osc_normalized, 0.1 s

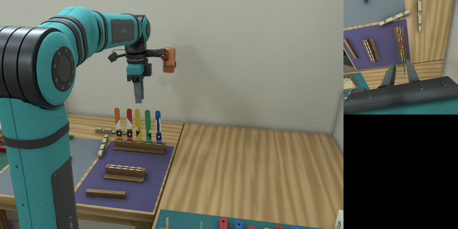R 611 -126 200, -1 -4 -100, 99 -11 0, 28. Camera -426 -215 594, 92 -2 -40, -1 -100 1

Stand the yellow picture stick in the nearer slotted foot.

[0.005, 0.004, -0.082, 0.000, 0.000, 0.000, 0.49]
